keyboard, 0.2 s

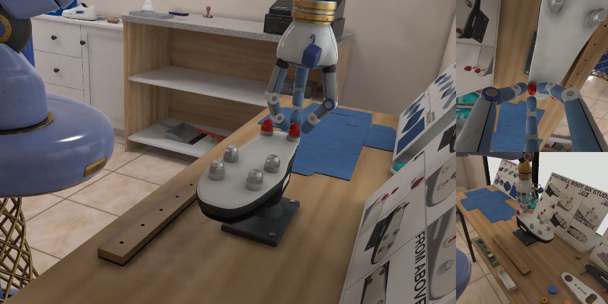R 121 195 616, -1 100 0, -80 -1 60, 19, tips 0 -18 146, 15 9 146, -15 8 146. Base. Camera 356, 3 38 92, 100 -8 0

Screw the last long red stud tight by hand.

> q5 z2 thumb 0 0 1 index 1 0 1 middle 0 1 1
